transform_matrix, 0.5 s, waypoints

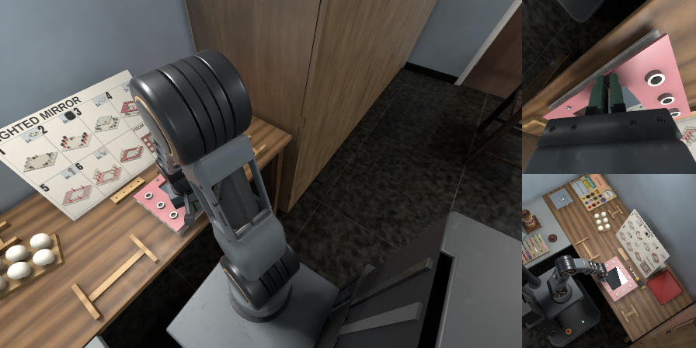R 353 -68 832, -1 0 -100, 48 88 0, 7. Base. Head -55 53. Camera -17 106 1454, 35 -50 -80, -82 -57 0
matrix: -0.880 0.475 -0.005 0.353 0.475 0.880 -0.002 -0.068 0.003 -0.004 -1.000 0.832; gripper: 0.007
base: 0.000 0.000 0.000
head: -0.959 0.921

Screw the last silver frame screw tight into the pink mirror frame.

matrix: 0.029 1.000 -0.004 0.353 1.000 -0.029 0.003 -0.068 0.003 -0.004 -1.000 0.831; gripper: 0.000
head: -0.957 0.921
